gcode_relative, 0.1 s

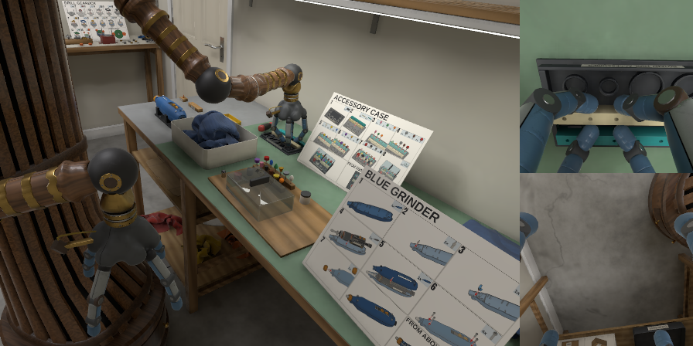R 503 -303 57, 0 0 -100, 0 100 0, 195, tips 0 -110 179, 109 0 179, 0 109 179, -109 0 179. L 589 653 30, 6 8 -100, -98 -16 -7, 33, tips 0 26 177, 27 0 178, -1 -27 178, -27 -1 178. Base. Camera 903 -734 663, -26 83 -50, 94 34 7

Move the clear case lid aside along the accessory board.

T2 G91 G1 X0.4 Y-0.6 Z2.3 A0.0 B0.0 C0.0 S34.4
